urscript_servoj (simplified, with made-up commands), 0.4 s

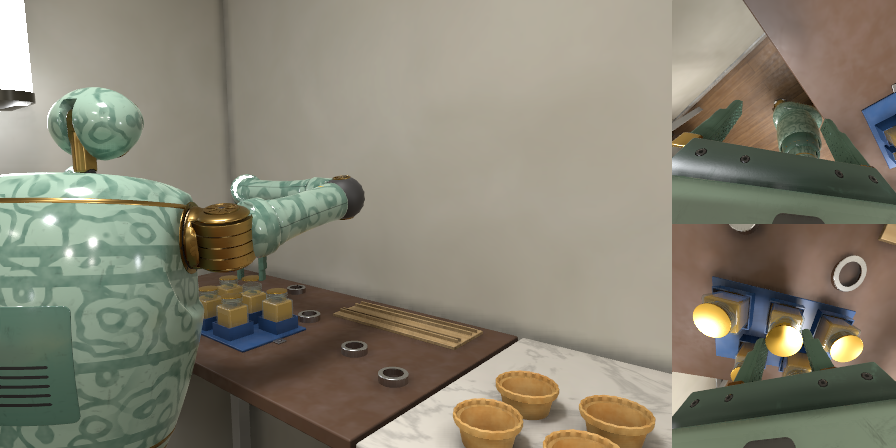R joints 111 43 -96 107 133 -108 112, 484 -190 123, 0 0 -100, -24 -97 0, 49. L joints 92 48 -65 107 144 -140 113, 481 236 153, 0 -1 -100, 0 -100 1, 110. Torso joints 270. Base. Camera -772 -491 435, 99 7 -14, 6 -100 -2
right: servoj([1.9432, 0.7555, -1.6761, 1.8692, 2.3141, -1.8888, 1.9510])
right: rq_move(141)
left: servoj([1.6051, 0.8310, -1.1369, 1.8762, 2.5181, -2.4478, 1.9696])
left: rq_move(0)
set_torso([0.270])
set_base([0.000, 0.000, 0.0000])

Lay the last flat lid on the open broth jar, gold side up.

right: servoj([1.9081, 0.7661, -1.6712, 1.8773, 2.2744, -1.8616, 1.9272])
right: rq_move(107)
set_base([0.000, 0.000, 0.0004])
